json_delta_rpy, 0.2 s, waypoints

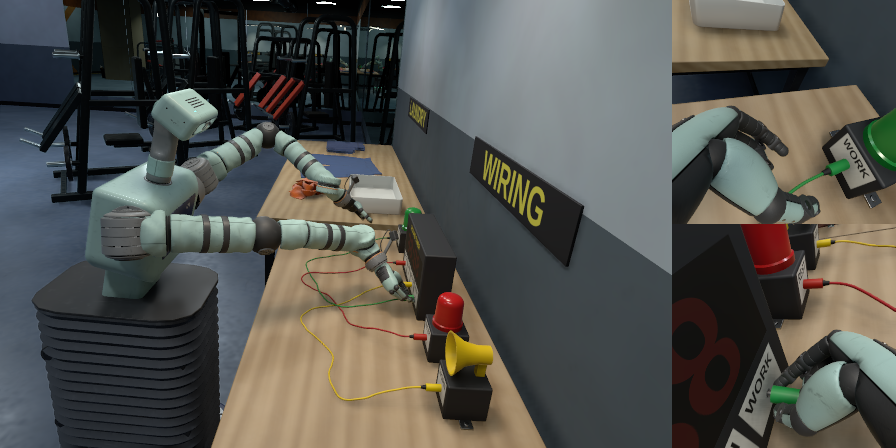R 768 -29 43, 79 14 -59, -3 -96 -27, 1, tips 2 33 101, 13 55 106, 5 38 53. L 661 382 102, 77 -30 -56, -5 -91 41, 30, tips 13 -10 104, 12 -68 105, 5 -36 62. Base. Camera 579 -1120 652, -2 93 -36, 100 4 6

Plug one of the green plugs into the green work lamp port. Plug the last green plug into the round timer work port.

{"right": {"position": {"x": -1.3, "y": 0.1, "z": -0.5}, "rotation": {"roll": 0.5, "pitch": -0.5, "yaw": 0.1}, "grip": 0.05, "thumb": {"thumb_x": 0.5, "thumb_y": -4.5, "thumb_z": 0.5}, "index": {"index_x": 0.0, "index_y": 1.5, "index_z": -0.5}, "middle": {"middle_x": 0.0, "middle_y": -0.5, "middle_z": 0.6}}, "left": {"position": {"x": 0.2, "y": 0.0, "z": 0.4}, "rotation": {"roll": 0.0, "pitch": -0.1, "yaw": 0.0}, "thumb": {"thumb_x": -0.1, "thumb_y": 0.4, "thumb_z": -0.1}, "index": {"index_x": -0.1, "index_y": -0.1, "index_z": 0.0}, "middle": {"middle_x": 0.0, "middle_y": 0.0, "middle_z": 0.1}}}
